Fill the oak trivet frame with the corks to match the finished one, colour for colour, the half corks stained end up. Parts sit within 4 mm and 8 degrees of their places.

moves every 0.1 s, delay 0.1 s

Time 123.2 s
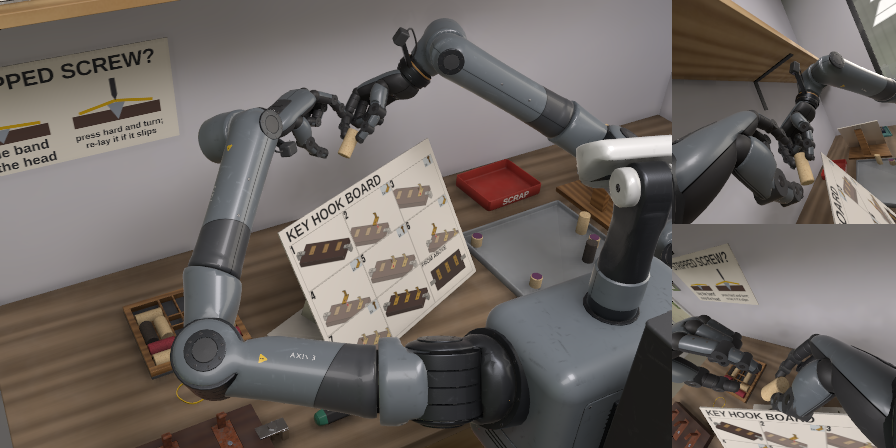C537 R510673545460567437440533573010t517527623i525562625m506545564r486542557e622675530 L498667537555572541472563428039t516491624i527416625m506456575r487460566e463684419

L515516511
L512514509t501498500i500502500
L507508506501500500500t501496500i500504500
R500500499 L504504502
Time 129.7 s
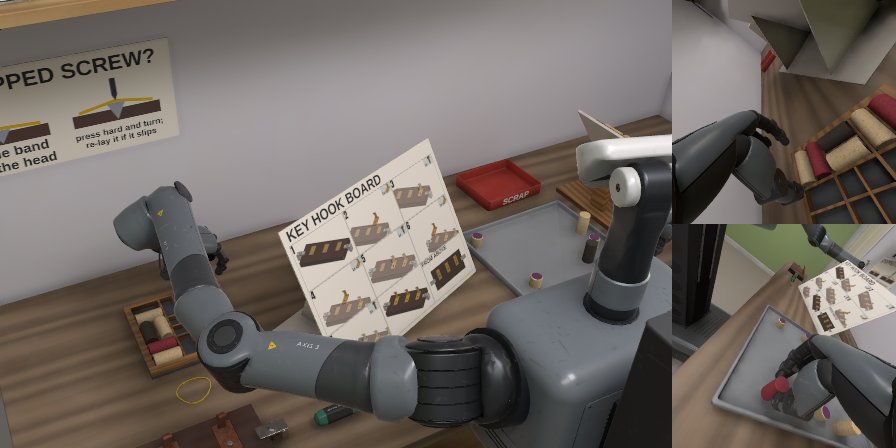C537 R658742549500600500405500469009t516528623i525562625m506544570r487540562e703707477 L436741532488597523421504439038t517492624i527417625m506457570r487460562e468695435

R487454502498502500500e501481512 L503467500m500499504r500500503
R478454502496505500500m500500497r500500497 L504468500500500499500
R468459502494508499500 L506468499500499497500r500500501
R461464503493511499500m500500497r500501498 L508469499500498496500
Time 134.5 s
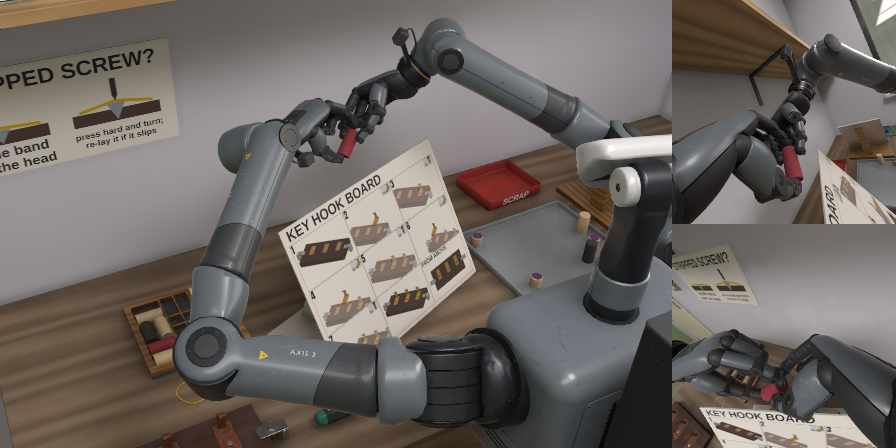C537 R510673545460567438440532573012t516526623i525563625m506545563r487542557e623673530 L504674541556572542473563427030t517486623i526423625m506456575r487460567e463686421

R507493505t500498500i500502500 L493495495t501490499i499511498
R515491510501500499500t500495500i500507500m500499502r500500502 L487492493500501501500m500500497r500500497
R528493513504499498500m500499506r500499505 L478493490501501505500t502488499i499510498m500500497r500500497
R538497513507497497500t501498500r500498506 L470497488501502509500m500500497r500500497
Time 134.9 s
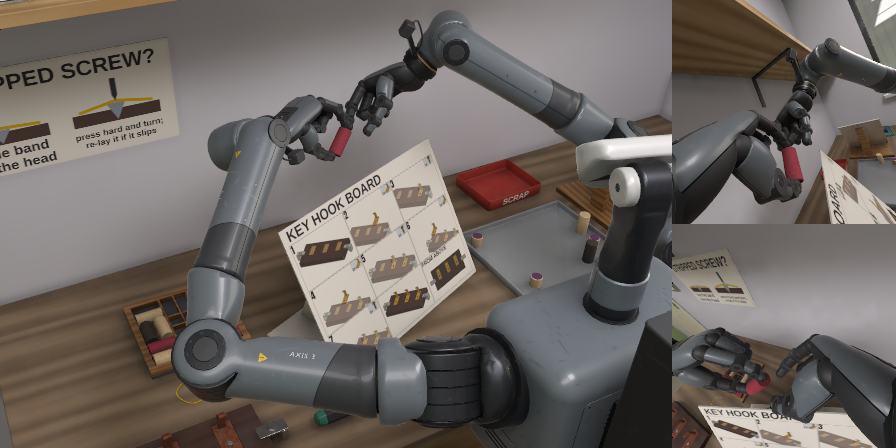C537 R514670548460568439440532574017t516523623i525568625m506544564r487542558e624672530 L499671539555572542472563428029t516486623i526426625m506456571r487460563e463685420

R546502512508497496500m500500506r500499506 L464501488501502512500m500500497r500500497
R550505510508497496500m500500506r500500505 L461505489501502513500e499495495
R551508509509496496500m500500505 L460510489500502513500m500500497r500499497
R551510508509496495500 L460512489500503513500
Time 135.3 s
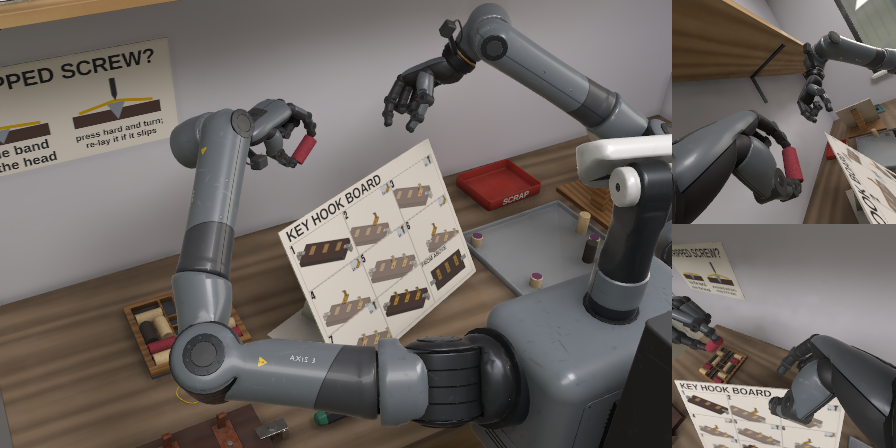C537 R534672553466577446439525575019t517522623i526571625m506544573r487540565e639673530 L483673533543580542459558430029t516486623i526426625m506456567r487460560e463684418

R550512507509496495500 L461515490501503513500m500500497
R549514506508496495500m500500501e542501488 L462517491501502513500r500499499
R549516505508497495500 L463518492500502513500
R550516505508497496500 L463518492500502512500e500498501
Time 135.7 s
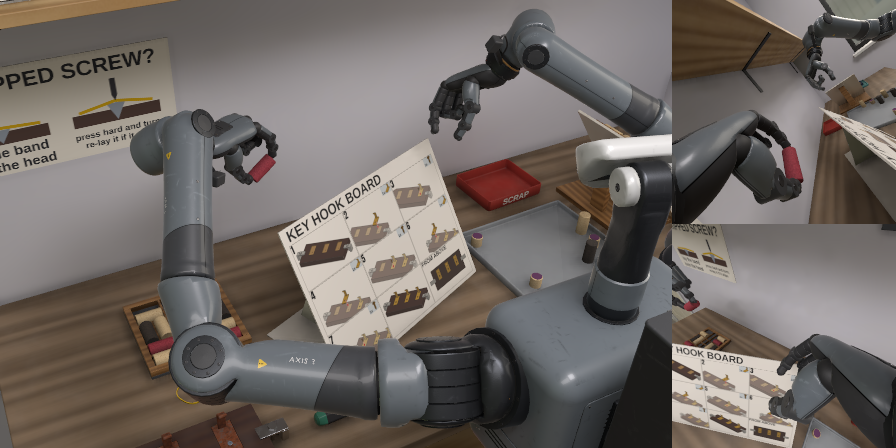C537 R556678557474586456436519575019t517522623i526571625m506544575r487540566e657674527 L465680529528587541446550432029t516486623i526426625m506456564r487458557e463685417

R549517505508496496500 L464520492501502512500e500499500
R549519505508496495500 L464522492501502513500e501500501
R548520504508497495500 L465524493500502512500
R547520503509497496500 L466525493500502512500
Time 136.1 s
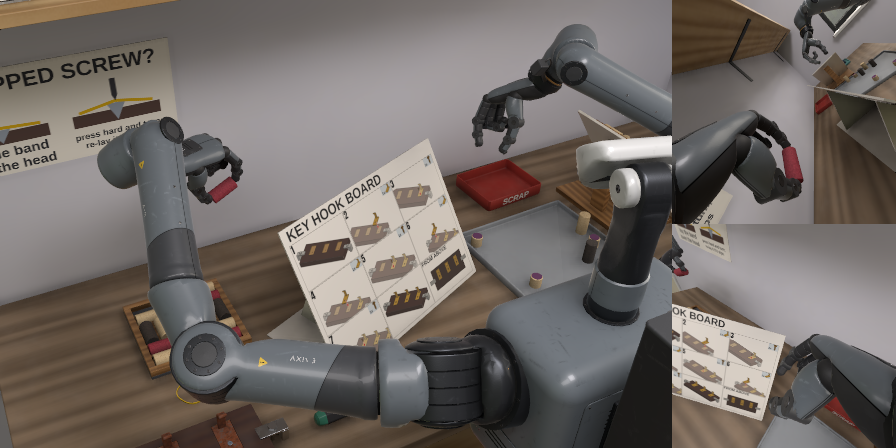C537 R581687560482593468434513574019t517522623i526571625m506544575r487540566e679674515 L447690525512590542435539435029t516486623i526426625m506456564r487458557e463685418

R547522503508497496500 L466527493501502512500
R547523503508497496500 L467527493501502512500
R546524503508497496500 L469529493500502511500
R545526502508497496500 L470530494500501511500
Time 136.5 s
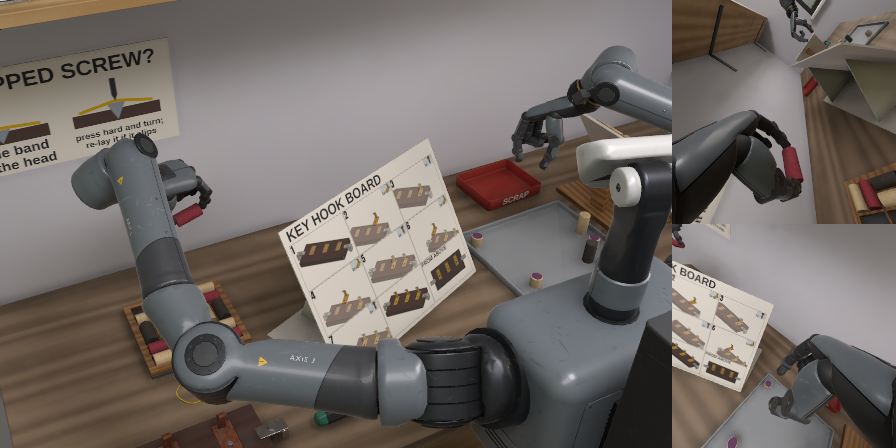C537 R599696561488597478431508572019t517522623i526571625m506544575r487540566e690668502 L434701522499591542428529437029t516486623i526426625m506456564r487458557e463687420

R544528502508497496500 L471532494501501511500
R543530502508497496500 L472534495501502510500
R541532503507497496500 L474535495500502510500e502506503
R539535503507497496500 L477536496500501509500e501506503
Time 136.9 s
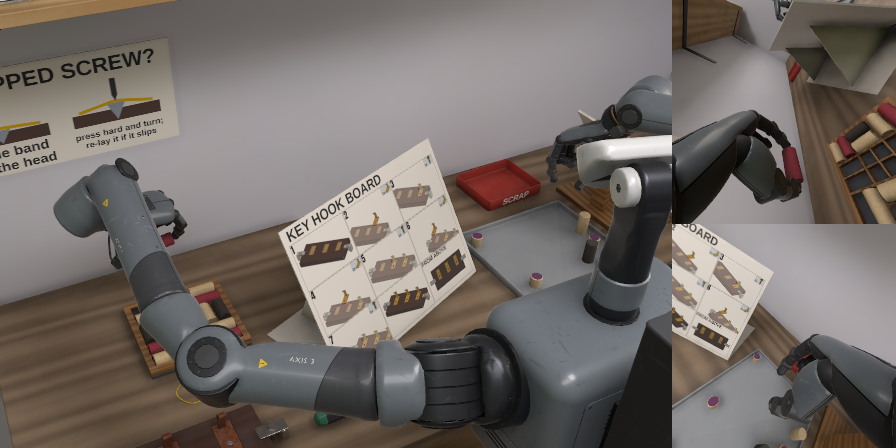C537 R620711563495599490428503569019t517522623i526571625m506544575r487540566e694648481 L420717519485589543422516440029t516486623i526426625m506456564r487458557e464690422

R536538502507498496500 L480538497501501508500e502510503
R532541501506498496500 L484539497501501507500
R524540501504498497500 L488537497500500505500
R516537501502499499500 L492534499
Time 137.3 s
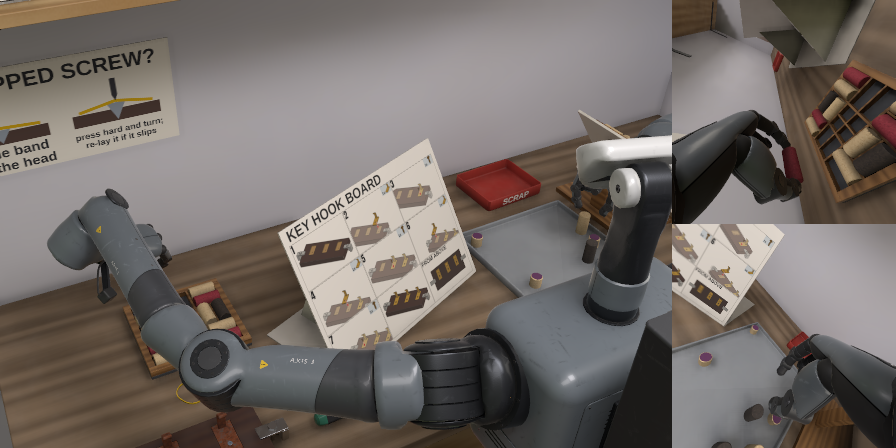C537 R633726564499600498426501567019t517522623i526571625m506544575r487540566e693645477 L413732518477587544420509441029t516486623i526426625m506456564r487458557e464694423

R510530500501500500500 L496525500
R505521500 L498517500500500500500
R501510499 L499508499
R500503499
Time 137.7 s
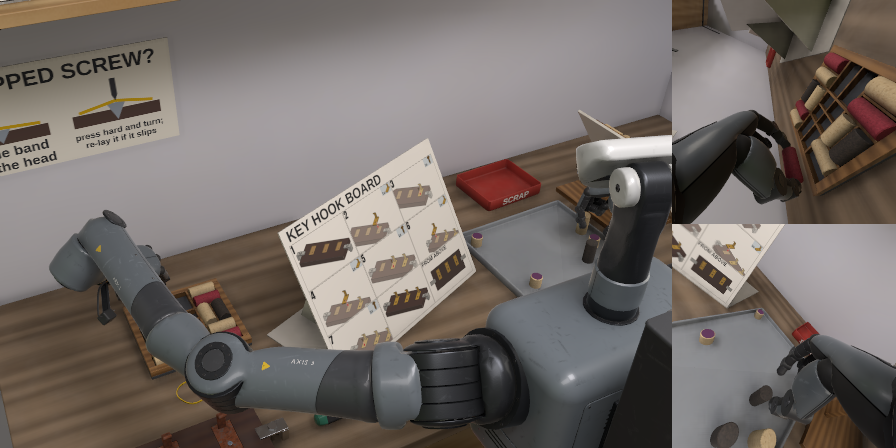C537 R636738564499600500426500567019t517522623i526571625m506544575r487540566e693648480 L411742518477587544420508441029t516486623i526426625m506456564r487458557e466698426

L500500499
hold
hold
hold
R500510499 L501508501
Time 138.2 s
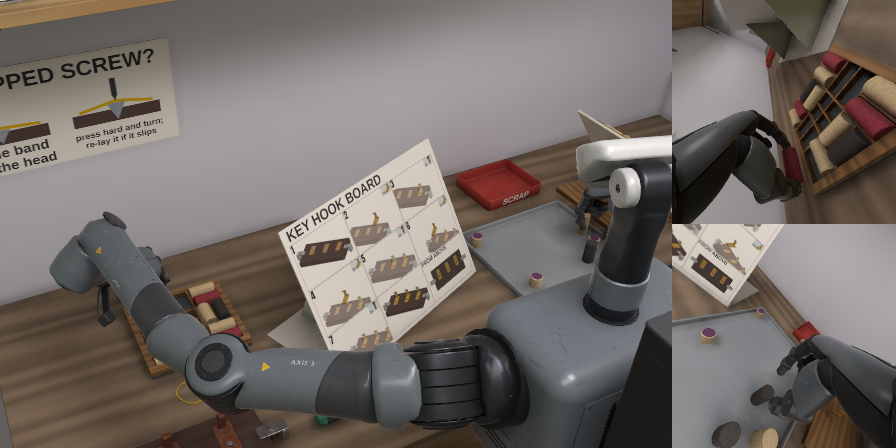C537 R636738564500600500426500567019t517522623i526571625m506544575r487540566e693648480 L411742517477587544420508441029t516486623i526426625m506456564r487458557e466698426

R500520499 L502516502500501500500
R500522499 L502517502
R500517500t500502500i500496499 L502513501
R500511499t500505500i499493499 L501509499
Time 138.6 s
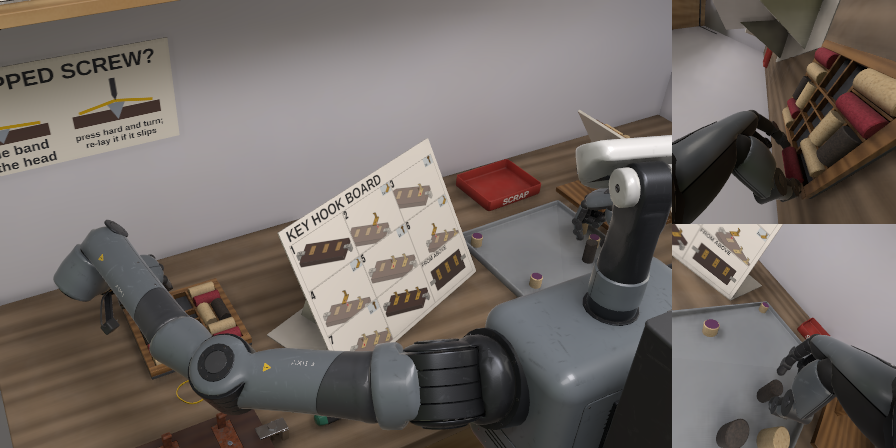C537 R636745564500600500426500567019t517522623i526571625m506544575r487540566e694650483 L412748518477587544419508442029t516486623i526426625m506456564r487458557e466700427

R500505499 L500505499t502491500i499508499r500499499
Rt500504500i500496500 L500503500t501497500i500503500r500499500
Rt500504500i500497500 L500503501t500501500i500499500r500501500
Rt500501500i500496500 Lt500501500i500499500r500501501
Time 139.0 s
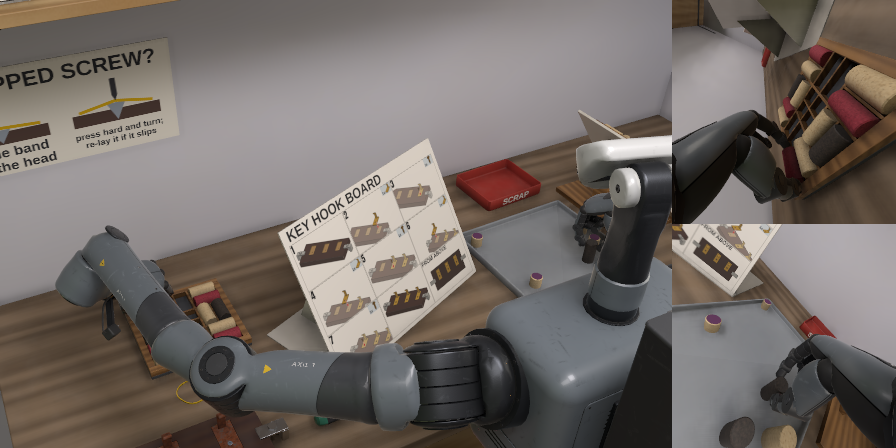C537 R636747564500600500426500567011t517527624i525564625m506544575r487540566e694652484 L412750518477587544419508442030t516487624i526425625m506456564r486458557e467702428

Rt500501499i500498499 L500499500t500502500i500499500
R500500500t501506498i500495498m500500498r500500498 L500492500t500502500i500498500
R500499500t501510497i499492497m500500497r500500497 L500484500t500506500i501493500m500500502r500500501
R500491500m500500497r500500497 L501475500t500504500i501493500m500500506r500501505
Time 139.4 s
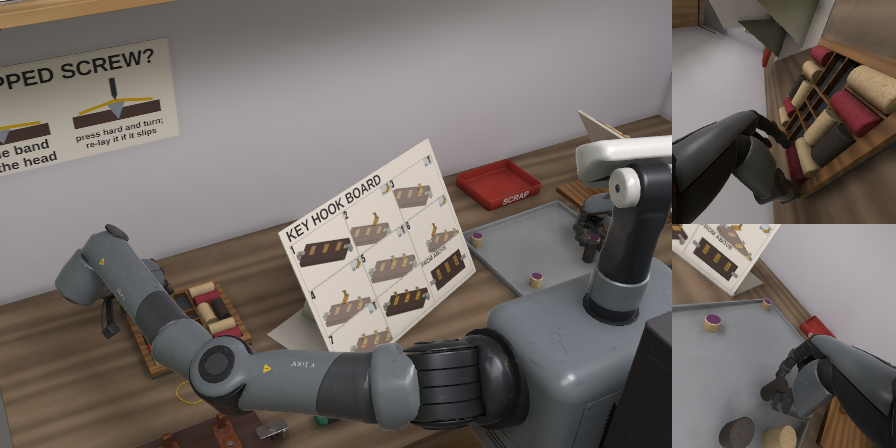C537 R636747564500600500426500567009t517528623i525563624m506544573r487540564e694651484 L412747518477587544419508442035t516490624i526422625m506456564r487458558e467701427

R500480500m500500497r500500497 L501468499t500501500m500500506r500501505e495487494
R499468499m500500497r500500497 L502462499m500500506r500501506e495484493
R496459499t502508499m500500497r500500497 L504460500m500500505r500500504e496484492
R489454499499500500500m500500497r500500497 L508461501500500498500r500500503
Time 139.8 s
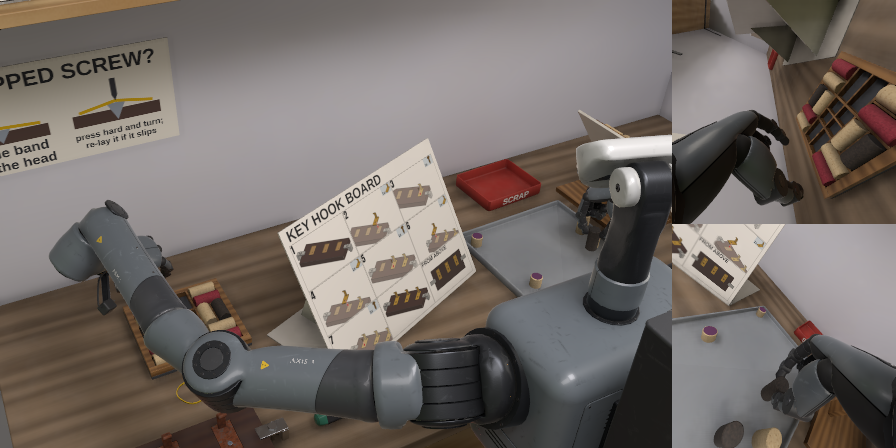C537 R636735564500600500426499567009t516528623i525563624m506544569r487541561e693646479 L413732518477587544419508442038t516491624i527417625m506456572r487460565e465694424

R481454499497501501500 L512461502500500495500m500500502r500500502
R474456500495502502500i499492498m500500497r500501498 L515462502499499493500m500500501
R468460500493502503500 L517463503499498493500
R464464499492502504500m500500497r500501498 L519464503499498492500
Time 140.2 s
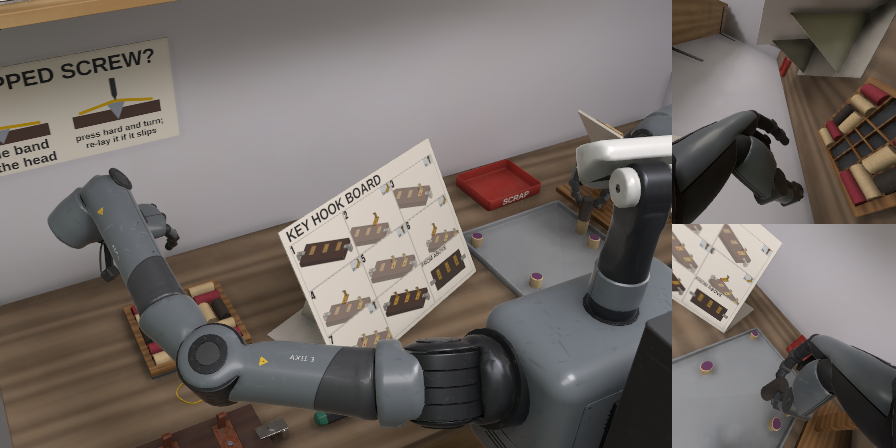C537 R627718563498600495427502568009t516528623i525563624m506544566r487541558e693645477 L418717519483588543421514441038t516491624i527417625m506456574r487460566e464691423

R461466498492503504500 L521466503499499491500
R459469498492503504500 L523467503500499491500
R457471498492503504500 L524468504500498491500e498490497
R456473498492503504500 L526470504499498490500e499491496
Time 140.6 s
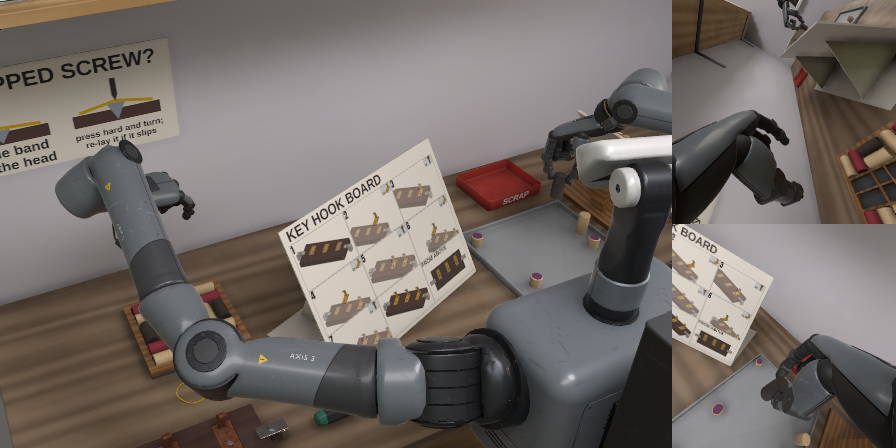C537 R609703562492598483430506571009t516528623i525563624m506544564r487542557e694655487 L428702520493590543425523438038t516491624i527417625m506456575r487460567e463687422

R456475498492503504500e483540545 L527471505499499489500e499492498
R455477498492503504500 L528472505499499489500
R453478497492503504500 L528473504499498489500
R453479496492503504500 L529474504500498489500
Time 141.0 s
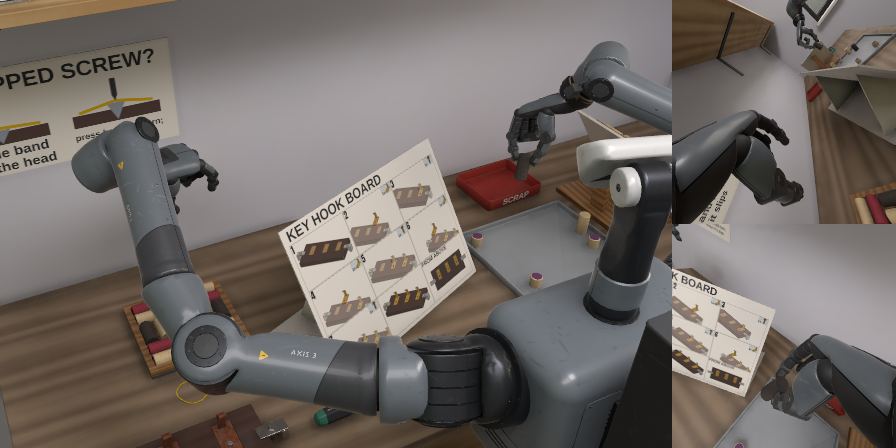C537 R587691560485594471433512573009t516528623i525563624m506544564r487542557e683674511 L442688523508591541432535436038t516491624i527417625m506456575r487460567e463683420

R453480495492503504500 L531475505500498489500
R452481496492503504500 L531476505499498489500
R452482496492503504500 L532477506499498488500
R452483495492503505500 L533479506499498488500
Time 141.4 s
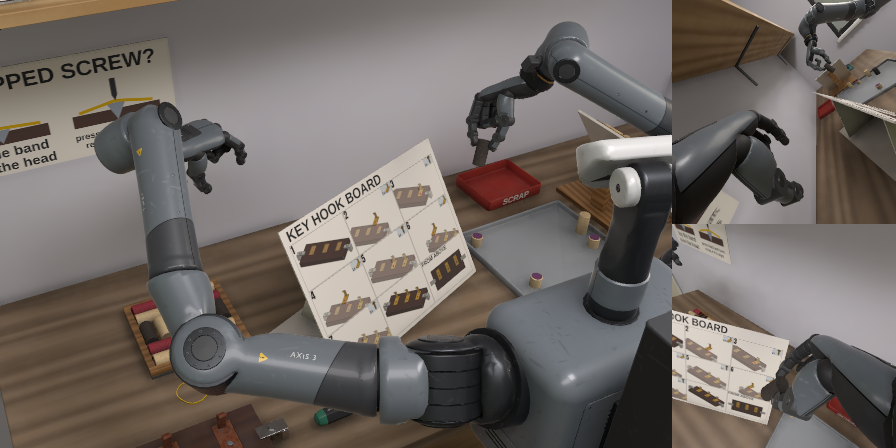C537 R566682558478589460435518574009t516528623i525563624m506544564r487542557e666677523 L456678525521589540441545433038t516491624i527417625m506456575r487460567e463682419

R452484495492503505500e463495515 L533480506499498488500
R451485495492503505500 L534481506500498488500
R451487494492503504500 L535482507500498487500e500497497
R451489493492504504500 L535485507499498487500
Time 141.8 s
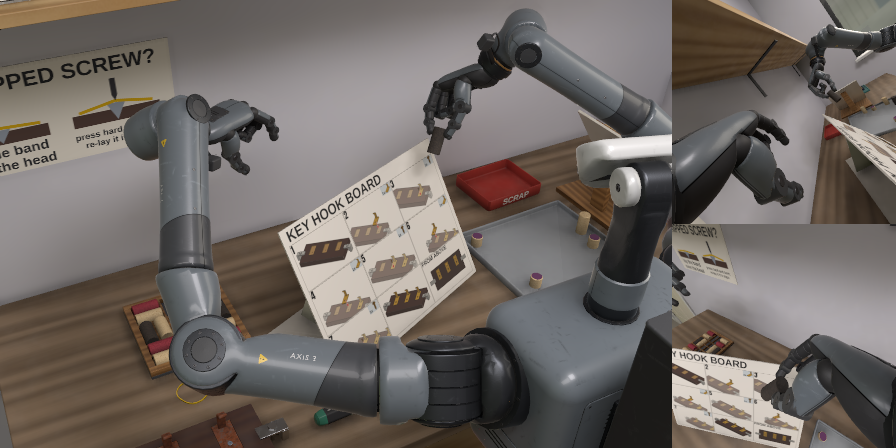C537 R545675555471582450437524574009t516528623i525563624m506544564r487542557e648675529 L472669528536584540452554431038t516491624i527417625m506456575r487460567e463681418

R451490492491504505500 L535487508499498487500
R451491491491504505500 L537490509499497487500
R452495490492504505500 L537493509499497488500
R456498488493503505500e471498499 L533498509500498489500
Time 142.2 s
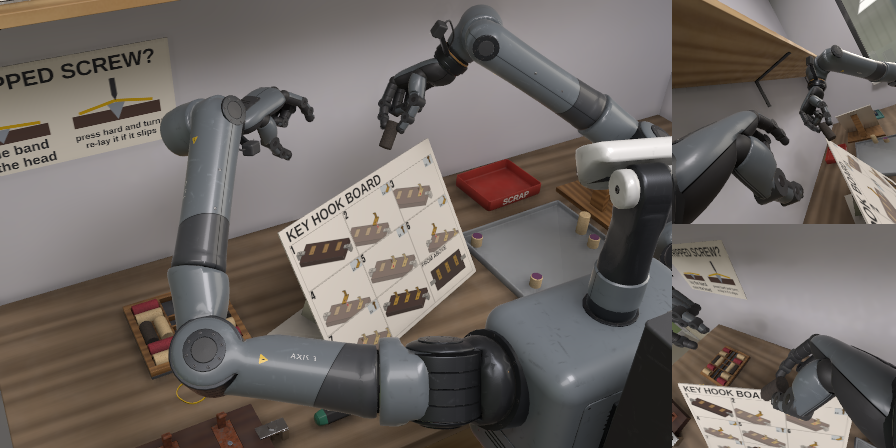C537 R523671551464572441440530574009t516528623i525563624m506544564r487542557e631674531 L488665532549577541466560428038t516491624i527417625m506456575r487460567e463682418

R463502488493503504500 L528502509500499491500
R474506489 L521506508500499495500
R485508491 L514507506
R494504494 L507504504
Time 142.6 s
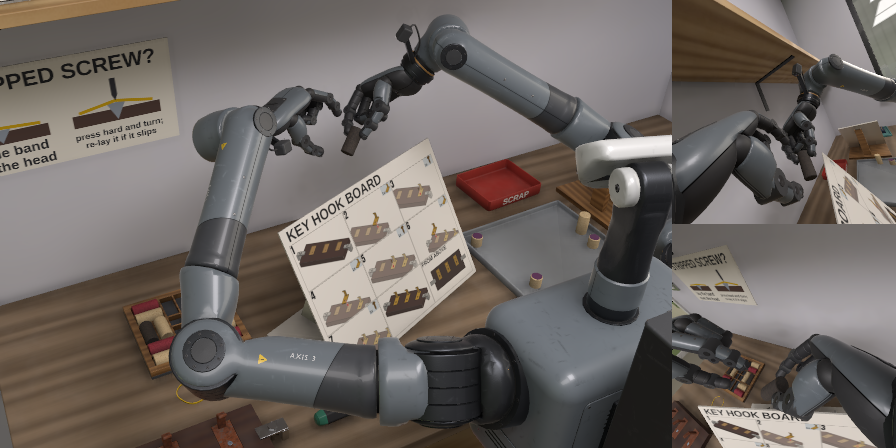C537 R511673546460567438440533573009t516528623i525563624m506544564r487542557e623674530 L497666536555572541472563427038t516491624i527417625m506456575r487460567e463684418

hold
hold
R500500500
L501502500
L506509504500500499500
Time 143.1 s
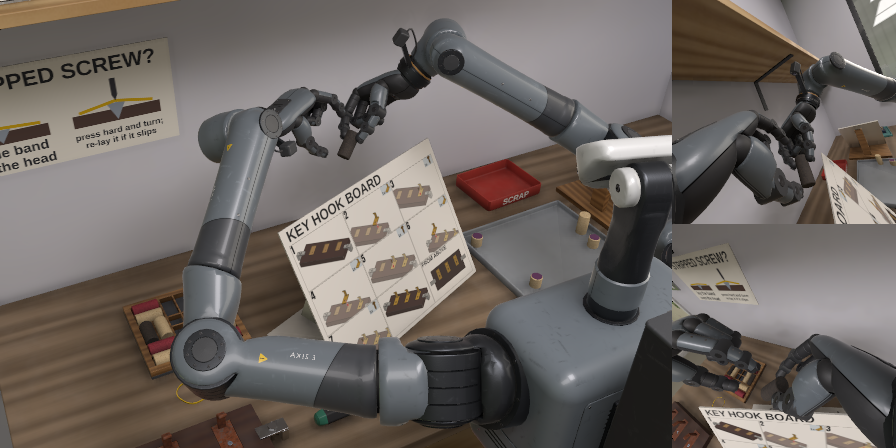C537 R510674545460567438440532574009t516528623i525563624m506544564r487542557e623674530 L498667536555572542472563428038t516491624i527417625m506456575r487460567e463684419

L512516509
L514517511
L512515509t501499500i500503500
Rt503508498i499491497m500501499r500501500 L508509505t500496500i499505500e500500501
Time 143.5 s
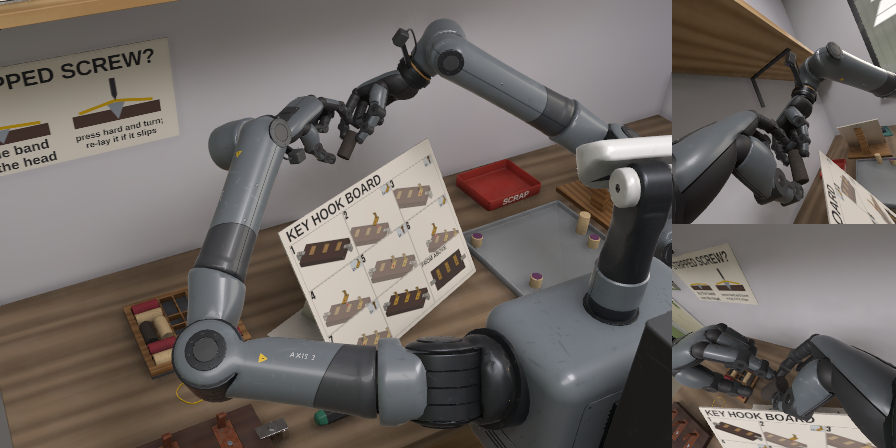C537 R510674545460567438440532574009t516528623i525563624m506544564r487542557e623674530 L503673540556572541472563428038t516491624i527417625m506456575r487460567e463687421

L503504502
L501500500t500497500i500505500
Lt500497500i499505500
R500500500499500500500 Lt500497500i500502500
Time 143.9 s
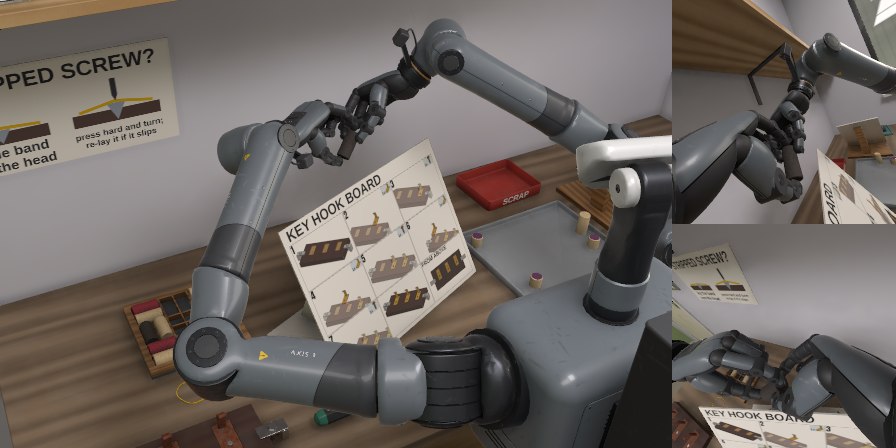C537 R510674545460567438440532574010t517528623i525563624m506545563r486543557e623674530 L504675541556572542473563428032t517487624i526423625m506456575r487460567e463686421

Rt501506498i499494498 Lt500497500i500499500
R500498500t501502500i500498500 L499500500t501500500i500502500
R499497499t500499500i500501500 L498499499t500497500i499507499r500500499
R499497499t500499500i500501500 L498497498t500493499i499511498m500500497r500500497
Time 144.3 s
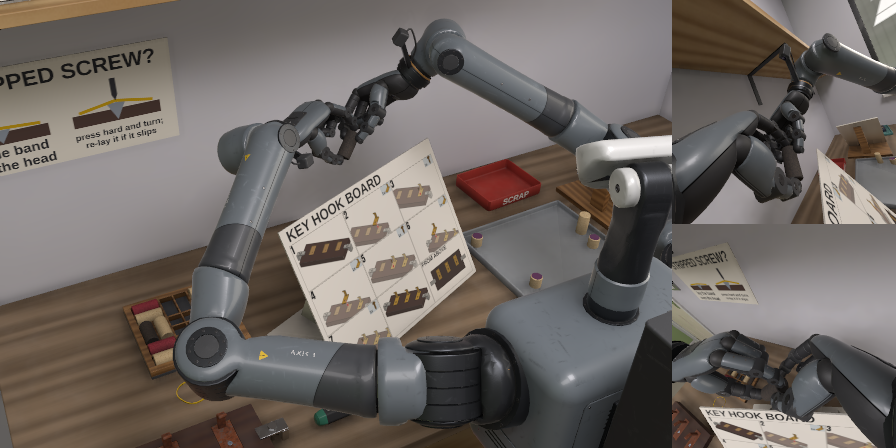C537 R510673545460567437440533573011t517527623i525564625m506545563r486543557e622674530 L504675541556572542473563427030t517486624i526423625m506456575r487460567e463686421

R501496501t500498500i500502500 L497497498t500490499i499512498
R507494506t500498500i500502500 L494494496500499500500t501489499i499510499m500500497r500500497
R514492511501502499500t500496500i500505500m500500502r500499502 L490492492t502488499i499510499m500500497r500500497
R526493514502506496500i501505500m500499506r500499505 L485493488497496500500i499510498m500500497r500500497
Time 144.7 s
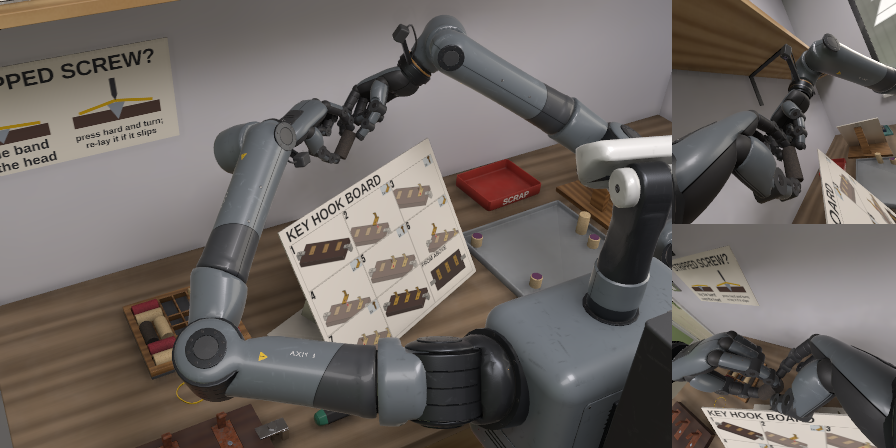C537 R512671547460567438441533574014t517525623i525566625m506545563r486543557e624673530 L501673539555572542473563427028t516485624i526425625m506456571r487460563e463685419

R536496516502510493500t500497500m500500506r500498506 L479496485494492500500i499511498m500500497r500500497
R543501517502513491500m500500506r500499506 L476500482492490500500
R547504517503514491500m500500505r500499505e536492499 L474503480492490500500m500500497r500499497
R548507517503514490500m500499505 L471507480492490500500
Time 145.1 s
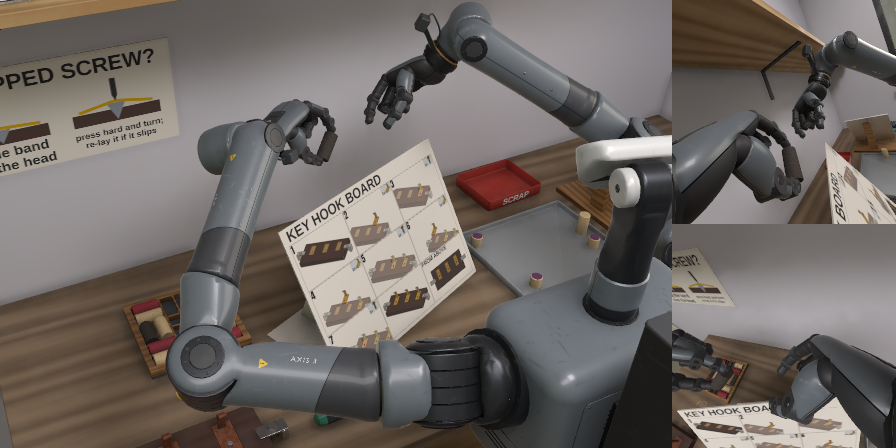C537 R527671554457573447457535583020t517522623i526571625m506545571r487541564e637671530 L492672532551576542482556419028t516485624i526425625m506456568r487459559e463679408

R548509516503514490500r500500502 L470510479491489500500m500500497r500499498e504480471
R548510515503513490500 L469512479491489501500e506479471
R548511514503513490500 L470513480491489501500e507480475
R547513513502513491500 L471514481491490500500t503489499m500499499r500499499
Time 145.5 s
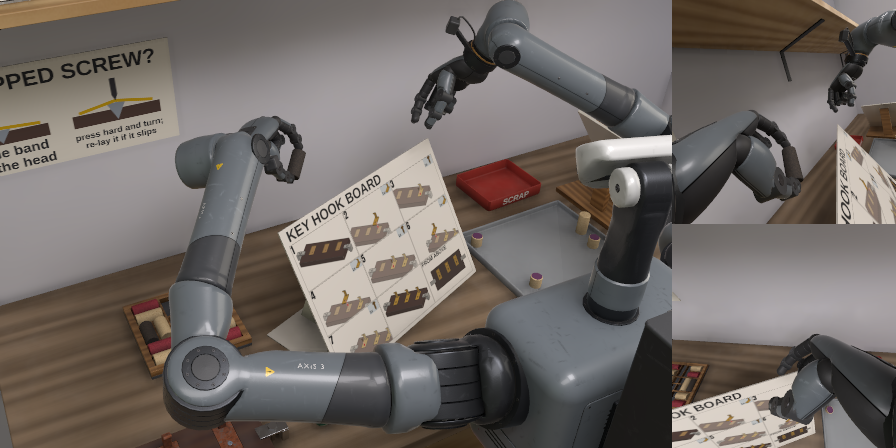C537 R548675562458581460481536591019t517522623i526571625m506544575r487540566e652669528 L478676523544581540496546411028t516485624i526425625m506456564r487458557e465671396

R547515513502513491500 L471516481491490500500
R546515513503513490500 L472517482492489501500
R546516513503513490500 L474518482492489501500
R546517512502513490500 L476519483491489500500
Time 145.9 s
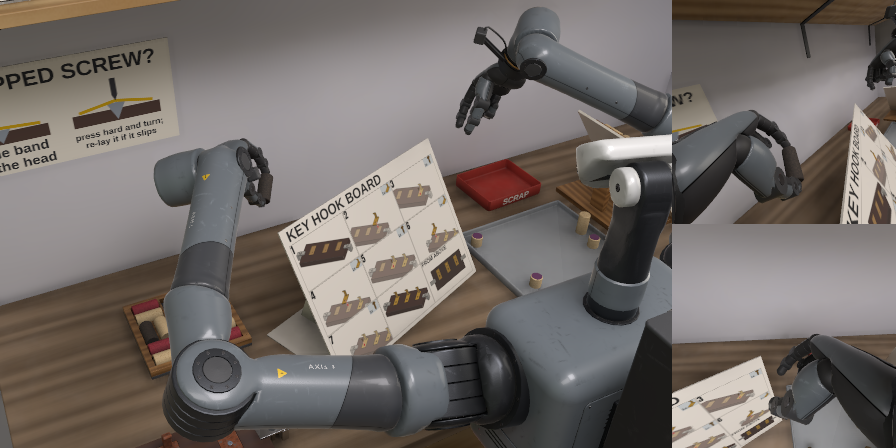C537 R569682568463588471504533594019t517522623i526571625m506544575r487540567e664669523 L466684515537586536511534407029t517485624i526425625m506455564r486457556e469664388

R545518512502513491500 L477521485491489500500
R545519513503513491500 L478523487491489501500
R545520512503513491500e520496486 L480524488491490501500
R544521511503513491500e520496485 L482525489492490501500
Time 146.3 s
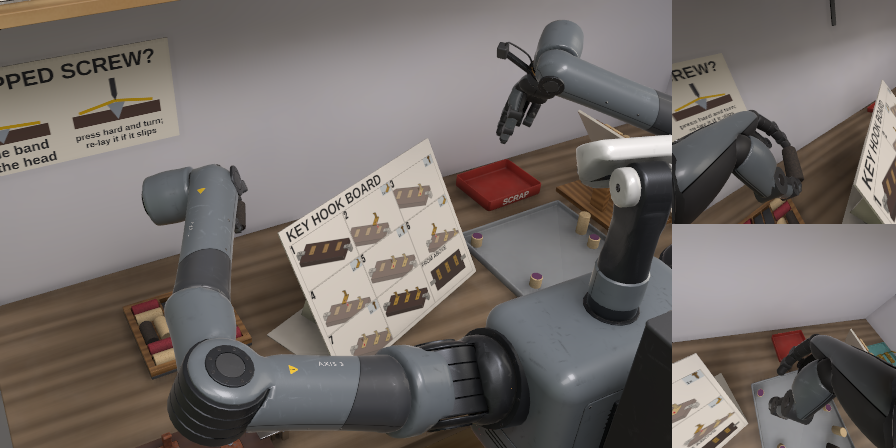C537 R589690574470594481527527592019t517522623i526571625m506544575r487540567e675668517 L456693508532590530527522406029t517485624i526425625m506455564r486457556e471660385

R544522511503513491500 L483526489492489500500
R543524511502513491500 L485529491491489500500
R542526511502513491500 L487532492491489501500
R541528511503513491500 L488534493492489501500
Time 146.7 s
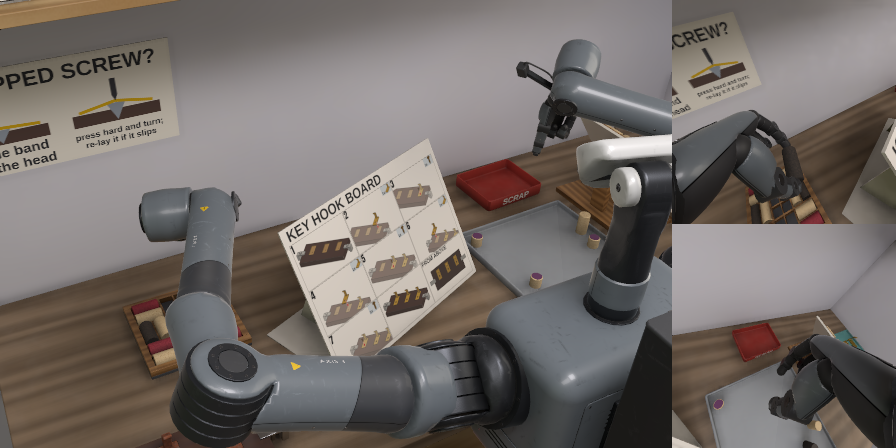C537 R608700579480597490548519586019t517522623i526571625m506544575r487540567e682668511 L449705503528593523541510410029t517485624i526425625m506455564r486457556e471660384

R540529510503512491500 L488535493492490501500
R538531509502512491500 L489536494493491500500
R536533509502512492500 L490537495494491500500
R534537509503511492500 L491538495494492500500
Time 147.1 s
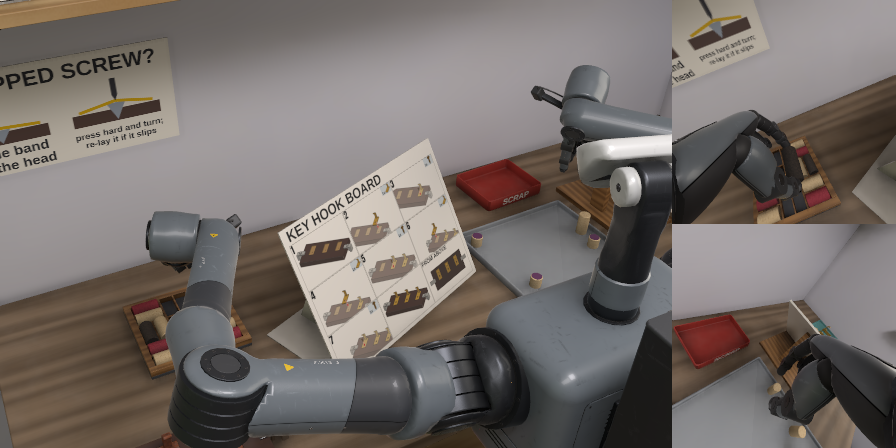C537 R626713584491600496565509576019t517522623i526571625m506544575r487540567e686670508 L443721500524596516554500416029t517485624i526425625m506455564r486457556e469665386

R530539507502510493500 L492537495495494501500
R522539505501507495500 L493534496
R515536504501503497500 L496530497
R509528502501501499500 L498523498
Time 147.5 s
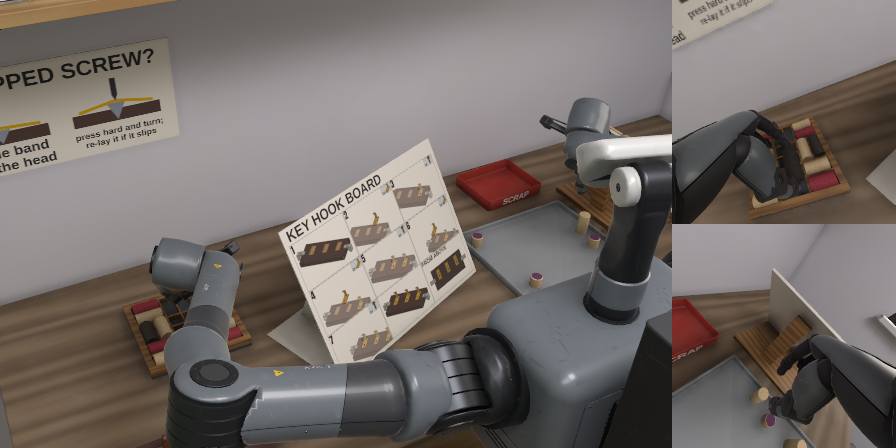C537 R638730587500600499574501567019t517522623i526571625m506544575r487540567e687674508 L440736498523597512560496420029t517485624i526425625m506455564r486457556e467671387

R504520501e500502500 L499515499
R501510500 L500508499
hold
hold
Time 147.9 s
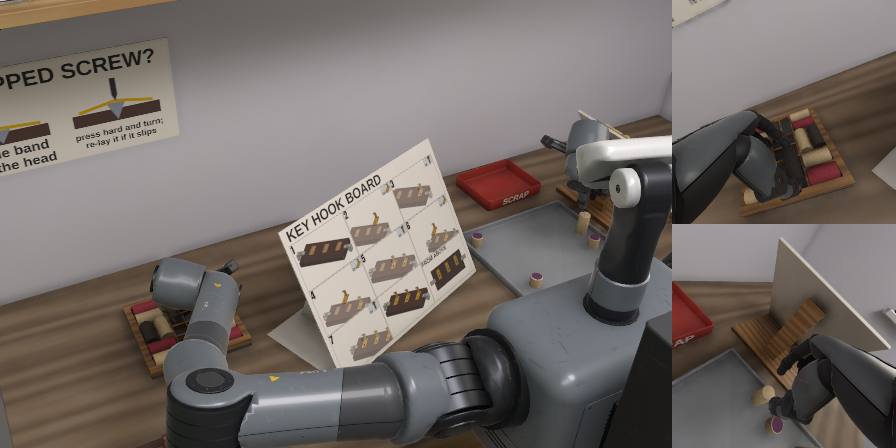C537 R639737588500600500574500567019t517522623i526571625m506544575r487540567e687675508 L440742498523597512560496420029t517485624i526425625m506455564r486457556e467674387

hold
R500511500 L499508501
R500521500 L498516502
R500523500 L498518502
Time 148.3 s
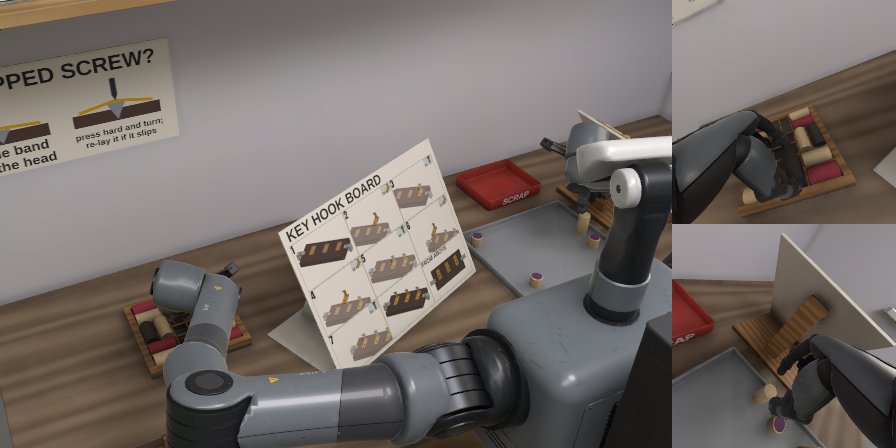C537 R639742588500600500574500567019t517522623i526571625m506544575r487540567e686677508 L439746498523597512560496420029t517485624i526425625m506455564r486457556e466676388

R500518500t500502500i500498500 L499513502
R501512499t500504500i500496500 L499509500
R501506499t500504500i500496500 L500506499t501491499i499508499
Rt500504500i500496500 L500505499t501497500i500502500
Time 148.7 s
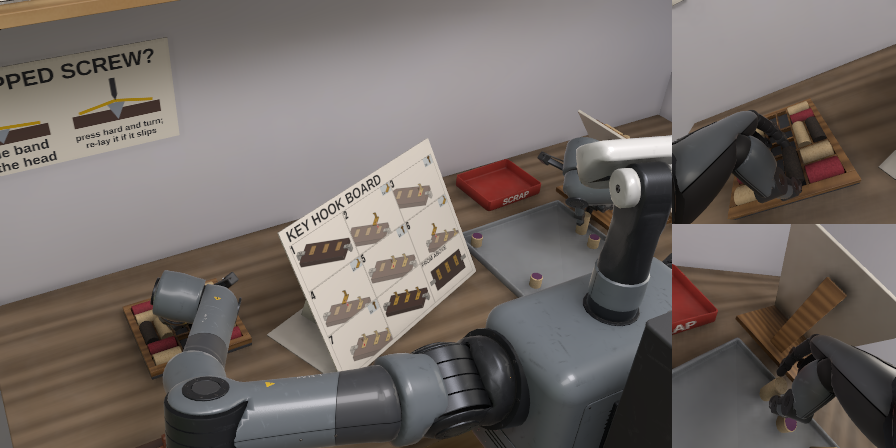C537 R640747587500600500574500567015t517524623i525568625m506544575r487540567e686679509 L439750498523597512560496420029t517486624i526426625m506455564r486457556e466678389

Rt500503500i500496500 L499503501t500501500i500499500
R499500500t500503500i500496500 Li500499500
Rt500503500i500495500 L501498500t500501500i500498500
Rt500501500i500498500 L501493500t500502500i500498500
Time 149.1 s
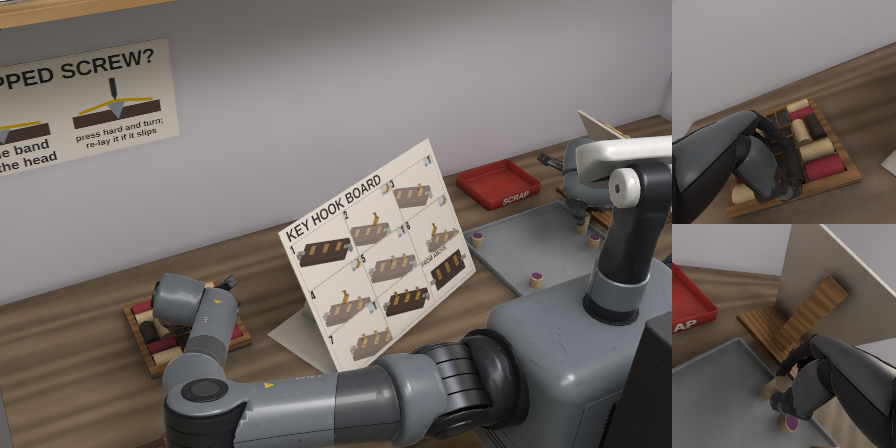C537 R639748587500600500574500567011t517527623i525564625m506544575r487540567e686679509 L439751498523597512560496420031t517487624i526424625m506455564r486457556e466679389

R500498500t501505499i500495498m500500499r500500499 L500485500t500505500i500493500m500500502r500501502
R500490500t501509498i499492497m500500497r500500497 L500476500m500501505r500501505
R500480500t501510498i499491497 L500469500t500502500m500502507r500502506
R499467499t501511497i499491497m500500497r500500497 L501463500500501500500m500501507r500502506
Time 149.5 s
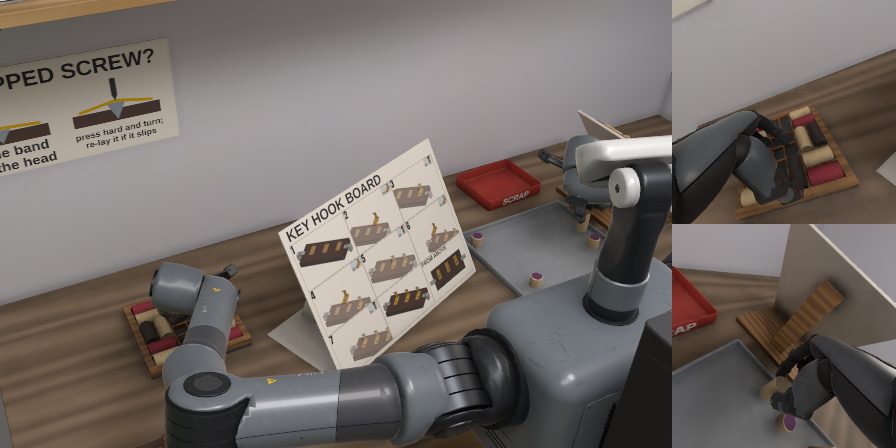C537 R639743587500600500574500567009t516528623i525563625m506544572r487540564e686677508 L439741499522597513560496420038t517492624i527417625m506456569r487459561e467674388

R496457499i499490497m500500497r500500497 L503461501m500500506r500501505
R488453497499498501500m500500497r500500497 L505460503501502500500r500500504
R480453495498495503500m500500497r500500497 L507461504503504499500
R472455493498491506500 L510462506505507499500
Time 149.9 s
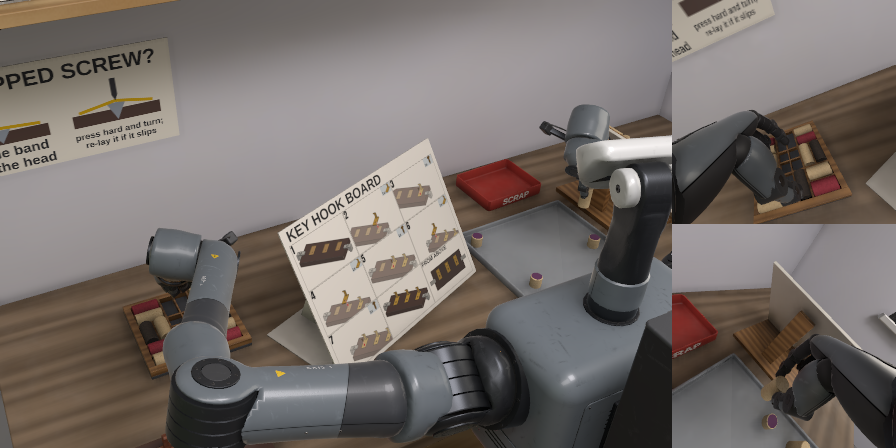C537 R636727587498600499573502569008t516529623i525563625m506544569r487541561e687673508 L441726500523596513558497419038t517491624i527417625m506456574r487460566e468669387

R466459491498489508500t503509498m500500497r500501497e495487502 L513463507506509500500
R462463490497488508500 L516465509507510500500
R460466490497487509500m500500497r500501498 L518468510508510499500
R458470490497487509500 L518472511508511499500
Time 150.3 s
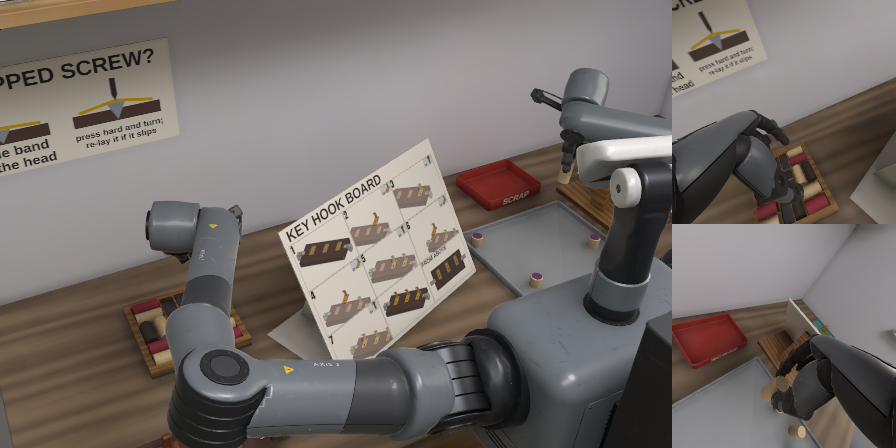C537 R618707582486599494557513581008t516529623i525563625m506544565r487542557e684668509 L448709504526594520545506411038t517491624i527417625m506456574r487460567e470663385

R457471490497487509500 L519473512509511500500
R456473489497486509500m500501499r500501499 L520476512509511500500
R454474488497486510500 L520476512508511499500
R453476488497486510500 L520477512508511499500
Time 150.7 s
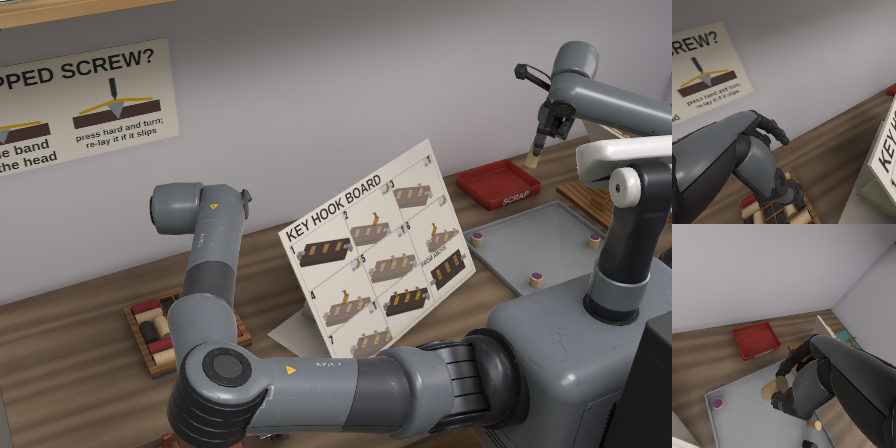C537 R598695576475596486537523590009t516529623i525563625m506545564r486543556e677669515 L457698509530591527530518406038t517491624i527417625m506456574r487460567e470663386

R453478488497486510500 L520477512509511499500
R453479488497486510500e479499514 L520477512509511499500e496505508
R453480488497486510500e477498514 L520476512508511500500e495507510
R452481487497486510500 L521476513508511500500e494509511
